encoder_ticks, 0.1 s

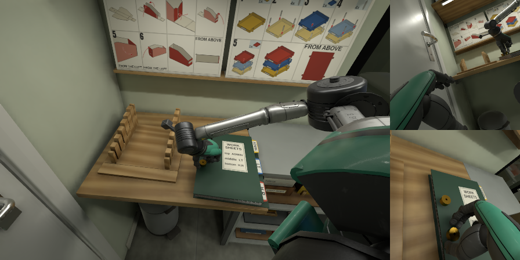R joints 85 67 -106 120 -131 99 -39, 392 -343 865, 0 0 -100, 13 -99 0, 31, tips 15 24 124, 24 70 125, 6 69 125, -10 40 66, -22 39 60. L joints -48 14 15 105 134 -62 -110, 218 199 780, 44 -68 -59, -62 25 -75, 96, tips 15 12 123, 21 -106 124, 4 -106 125, -13 -107 122, -28 -104 102. Torso joints 290. Base. Head -38 36. Camera 104 -53 1354, 59 -49 -64, -61 -79 5
3012,2814,838,3413,561,3171,1602,31,15,24,124,24,70,125,6,69,125,-10,40,66,-22,39,60,1506,2206,2220,3239,3567,1345,798,96,15,12,123,21,-106,124,4,-106,125,-13,-107,122,-28,-104,102,290,0,0,2048,1618,2463

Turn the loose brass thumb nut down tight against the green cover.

3021,2933,795,3509,387,2994,1326,31,15,23,124,24,69,125,7,70,125,-10,40,66,-21,39,59,1505,2206,2220,3240,3567,1345,798,96,15,12,123,21,-106,124,4,-106,125,-13,-107,122,-28,-104,102,290,0,0,2048,1619,2463
